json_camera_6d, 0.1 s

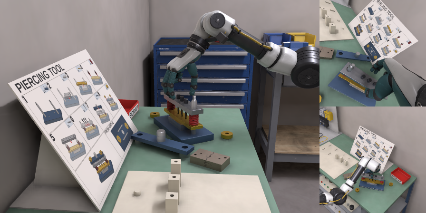R 69 -41 997, 4 95 31, -92 16 -36, 52, tips 15 13 124, 23 81 126, 6 81 125, -10 40 66, -22 39 59. Base. Camera 1263, -2 -95 -31
{"arm": {"position": [0.069, -0.041, 0.997], "rotation": [0.387, 0.271, -0.881, -0.921, 0.155, -0.357], "gripper": 0.052, "thumb": [0.015, 0.013, 0.124], "index": [0.023, 0.081, 0.126], "middle": [0.006, 0.081, 0.125], "ring": [-0.010, 0.040, 0.066], "little": [-0.022, 0.039, 0.059]}, "base": [0.000, 0.000, 0.000]}

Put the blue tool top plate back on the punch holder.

{"arm": {"position": [0.068, -0.059, 0.991], "rotation": [0.388, 0.273, -0.881, -0.921, 0.151, -0.359], "gripper": 0.053, "thumb": [0.014, 0.012, 0.125], "index": [0.023, 0.081, 0.126], "middle": [0.006, 0.081, 0.126], "ring": [-0.010, 0.040, 0.066], "little": [-0.022, 0.039, 0.059]}, "base": [0.000, 0.000, 0.000]}
